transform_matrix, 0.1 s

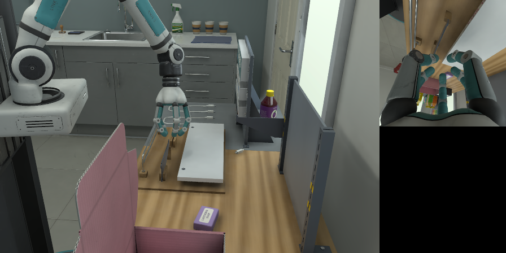R 459 20 145, -3 -34 -94, 74 -63 21, 38, tips 0 -27 146, 26 -8 146, 16 22 147, -16 22 147, -26 -9 147. Base. Camera 406 -1040 628, 10 91 -40, 99 -11 0
matrix: 0.667 0.745 -0.026 0.459 0.694 -0.634 -0.340 0.020 -0.270 0.209 -0.940 0.145; gripper: 0.038; thumb: 0.000 -0.027 0.146; index: 0.026 -0.008 0.146; middle: 0.016 0.022 0.147; ring: -0.016 0.022 0.147; little: -0.026 -0.009 0.147
base: 0.000 0.000 0.000

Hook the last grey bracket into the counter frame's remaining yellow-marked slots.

matrix: 0.718 0.694 -0.062 0.445 0.640 -0.692 -0.335 0.017 -0.275 0.201 -0.940 0.124; gripper: 0.039; index: 0.026 -0.009 0.146; middle: 0.016 0.021 0.147; ring: -0.016 0.022 0.146; little: -0.027 -0.009 0.147
